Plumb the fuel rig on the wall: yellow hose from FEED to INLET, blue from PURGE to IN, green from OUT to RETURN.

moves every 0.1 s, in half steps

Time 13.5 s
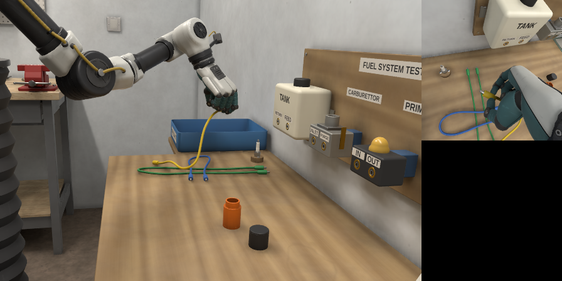C514 R507547511494594533582523448001t518535606i518557608m506545563r490543556l478542551e433519455

B497462484
B498470487
B499480492
B500491496
hold
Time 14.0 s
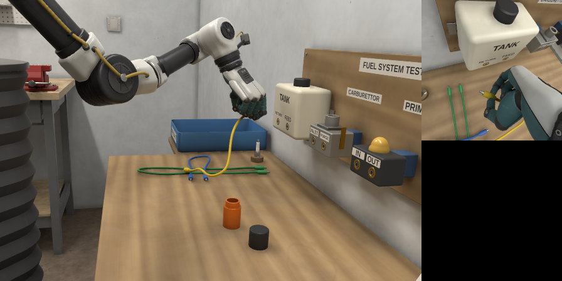C514 R522547497495594533580524445001t518535606i518557608m506545563r490543556l478542551e444519445

hold
R497498499500502500500
R502498495
hold
hold
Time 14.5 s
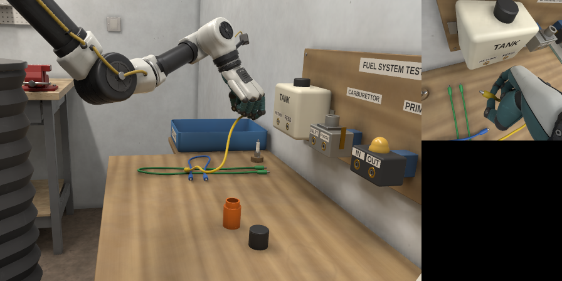C514 R521547497495594533580524444001t518535606i518557608m506545563r490543556l478542551e444519444

hold
hold
hold
R497496499
hold
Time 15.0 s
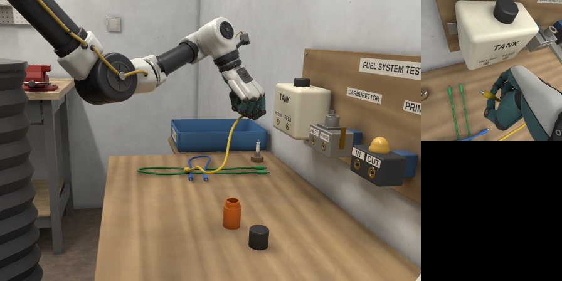C514 R521547497495594533580524444001t518535606i518557608m506545563r490543556l478542551e444519445

R501492489500502500500
R502484480503504501500
R505472458505508502500
R508460436509514501500
R512452413511522502500
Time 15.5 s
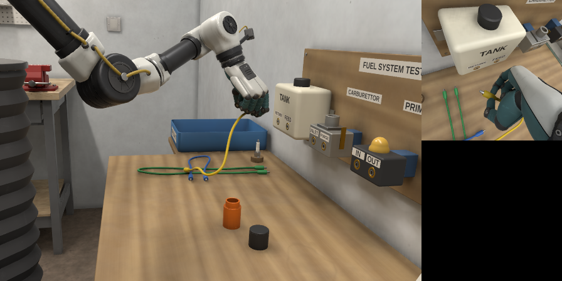C514 R523544492496593535577526442001t518535606i518557608m506545563r490543556l478542551e448520438

R514450400512528504500
R512454394511534507500t502507497i502492495
R511462397510536509500t502509496i502491494
R507476404508538510500t502511495i502489493
R505488410505540509500t502512494i502488492
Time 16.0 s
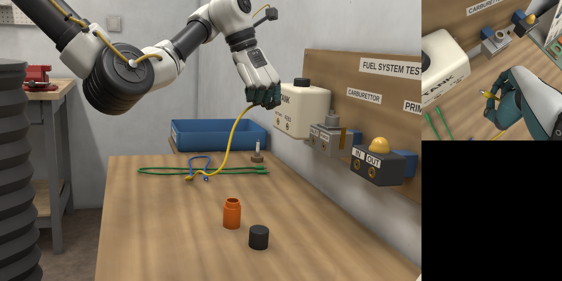C514 R527535469502590544558535427001t518535606i519557607m506545563r490543556l478542551e459515411

R500502413504542511500t502514493i503487491
R497514418502542512500t502515492i503485490
R495526425502540512500
R494536434500536513500t502514493i503486491
R494534451501526510500
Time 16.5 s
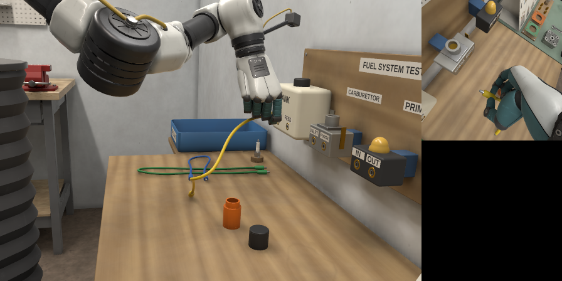C514 R527539447510589544524541412000t518535606i519557607m506545563r490543556l478542551e464502388

R495528468500516506500
R497514484501508504500t502512494i503487492
Rt501507497i502491495m500500499
Rt501505498i502493496
hold
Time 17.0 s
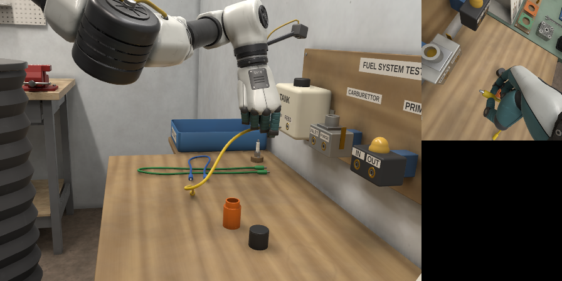C514 R527543442510589544516543411001t518535606i519557608m506545562r490543556l478542551e464499383

hold
hold
hold
R531498491499482498500
R562500483499466498500
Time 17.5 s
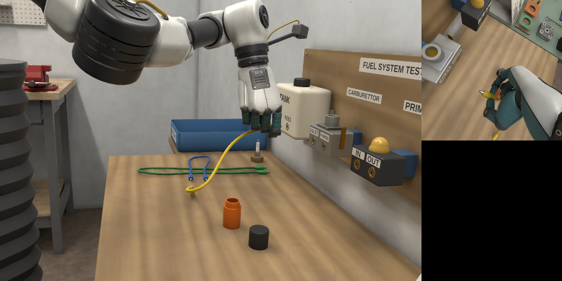C514 R528543442509589545519543412002t518534606i520557608m506545562r490543556l478542551e464499383

R571502484499464498500
R558508495499472498500t501508496i500491494m500500501
R537512509t502510495i501490493
R523516517499500498500t502512495i502489493
R510516522499512498500t502513494i503488492
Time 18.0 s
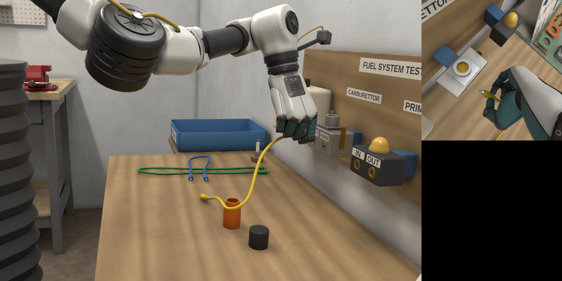C514 R541546441501589545536542417001t519535606i519557607m506545563r490543556l478542551e465503393

R503518522501520497500t501509496i500491494
R500516519501524497500t501506498i500493496
R500514513499524498500
R501506510499516498500
R504502505
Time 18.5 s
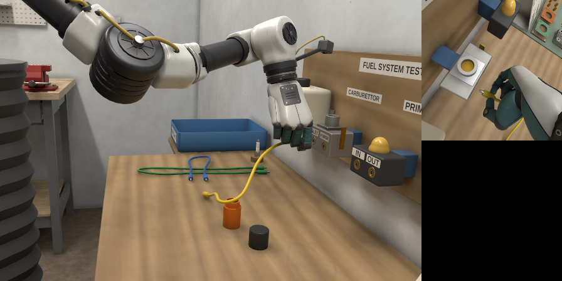C514 R543551446510589545522542412002t519535607i519557608m506545563r490543556l478542551e463508403

R505500502500502500500
R507498502
R507496502
R507496502
R507496502
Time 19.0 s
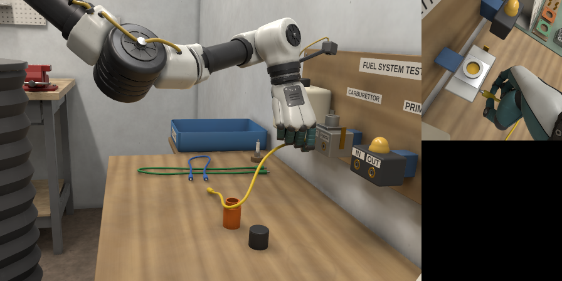C514 R545551446510589545521542412002t519535607i520557608m506545563r490543556l478542551e464508406

R507496502
R506494504
R508492506t502508496i501491495
Rt502510495i501490494
Rt502512494i502488493
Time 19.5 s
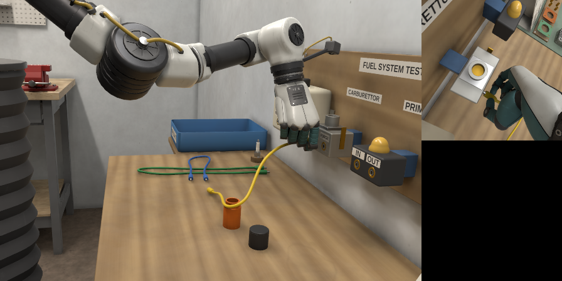C514 R546551447510589545521542412002t518535607i519557608m506545563r490543556l478542551e465508410

Rt502514493i502487492
Rt502515491i503486490
Rt503516491i504485490
R503494501t503522485i504479484
R506494504t504524484i505478483
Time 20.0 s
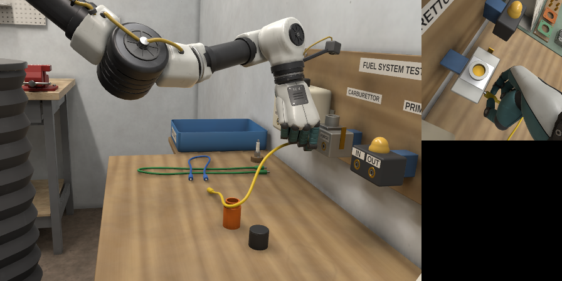C514 R547551447510589545521542412001t518535606i518557608m506545563r490543556l478542551e465508410

R509492508t504525483i506477482
R514490510
R518488511i506476481
R522490514
R520490514
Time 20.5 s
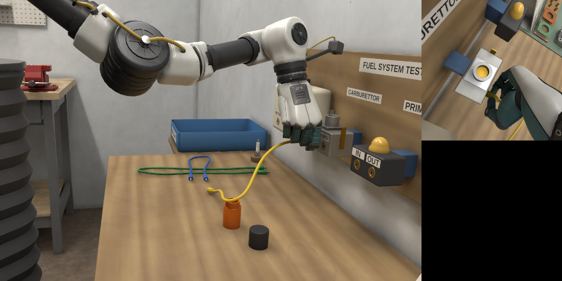C514 R548550448510589544520542411000t517537606i518558608m506545563r490543556l478542551e465507414

hold
hold
R516492509t506526480i507473478
R517492507t506528477i507472475
R518492509i508471475
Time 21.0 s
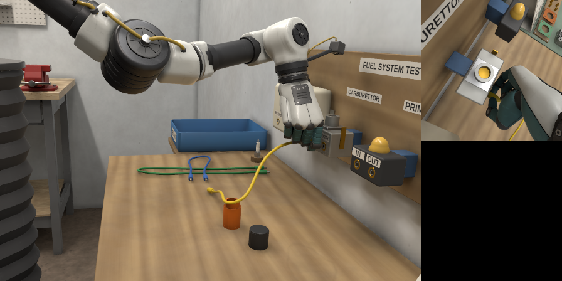C514 R549551448510589544520542411000t515537606i518558608m506545563r490543556l478542551e466507415

R518490511
R515490512
R513488513
hold
R512490511
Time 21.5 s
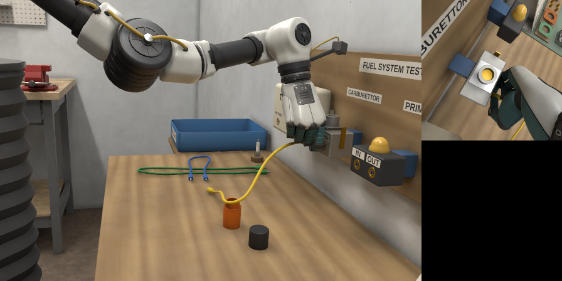C514 R550550448510589544520542411000t512540604i518560608m506545563r490543556l478542551e466506417

R512490511
hold
hold
R501494502t505514491i504482490
R490498495t501500500i500499500
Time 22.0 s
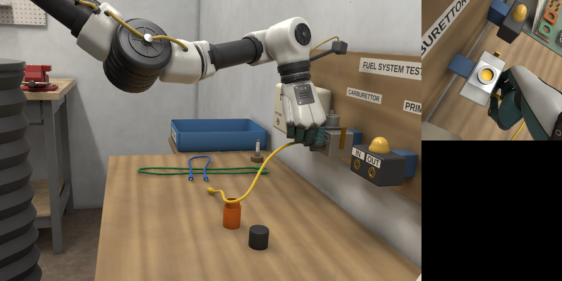C514 R550550448511589545520542412000t513539605i518559608m506545563r490543556l478542551e466506416

R483500493t500498500i500502500
R479500495t499497500i499504500
R475496494t500491501i499508499m500499503r500499502l500499501
R471490491t502490502i499508499m500499507r501497503l501497503
R473484490498494501500t504493501i500502500m500498507r500499505l501498505
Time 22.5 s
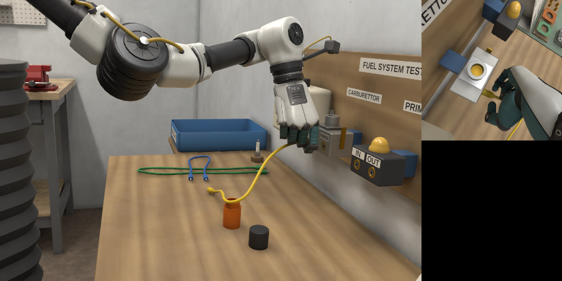C514 R545550446510589544521542412013t514528606i517568607m506544568r490541558l478540553e465508408

R475484489494488500500t504498500m500500506r500499503
R470480493488476502500m500500505r500500502l500500502
R459480497482466504500t501501500r500501504l500501503
R447482506480454503500r500500504
R439490513479446501500m500500501r500500503l500500503
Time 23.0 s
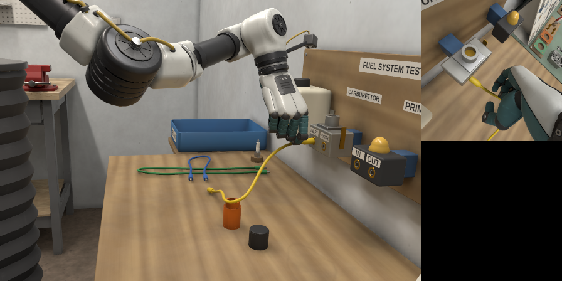C514 R536547445499594534544531416012t517528606i518566608m506543574r490541564l478540558e463509401

R436498522479440501500
R438504528483440500500r500499501
R440512533485440499500
R442518535487442498500r500499501l501500501
R445524538488440496500r500500501
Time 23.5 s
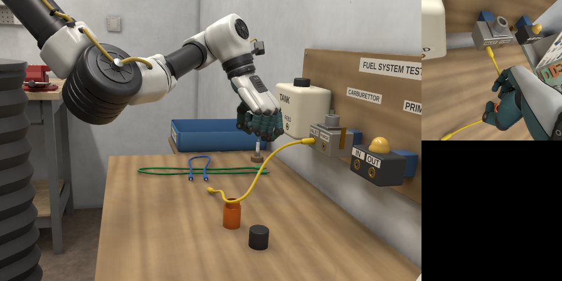C514 R521550451487598516580520444012t517528606i518566608m506543574r490540566l479539559e455516398

R446528540490440495500
R449532541491440492500
R449536541491440492500
R450544540492440490500
R453548542494442489500
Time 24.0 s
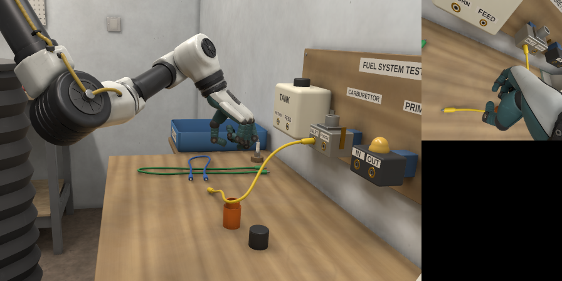C514 R509559461489599502599511489012t517528606i518566608m506543574r490540566l479539560e442526400

R457556540494442487500
R461564539494444487500
R468568530493450486500
R476564523495458487500
R486548513496470489500
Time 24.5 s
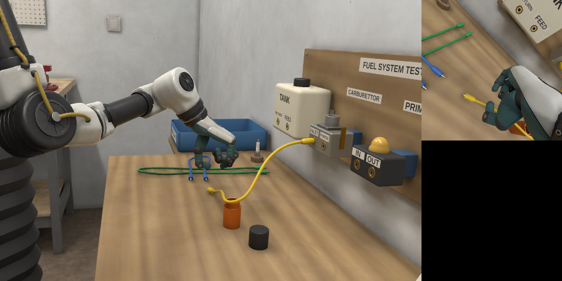C514 R502575468500600494595502531012t517528606i518566608m506543574r490540566l479539560e427534401

R494532506497482492500
R496516501499492496500
R498506501
R498498501
R498496501500500500500
hold
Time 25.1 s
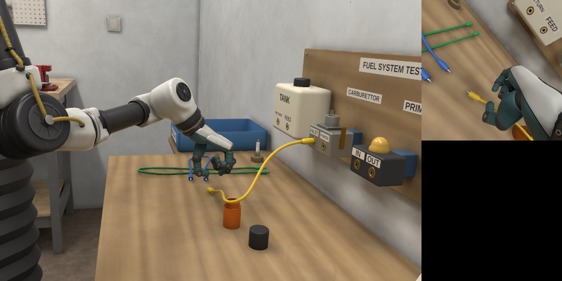C514 R502578468503600494593500536012t517528606i518566608m506543574r490540566l479539560e425534401

R498508505500504500500
R497528516500510500500
R495542521501514502500
R494548515500516500500
R498540505500514500500
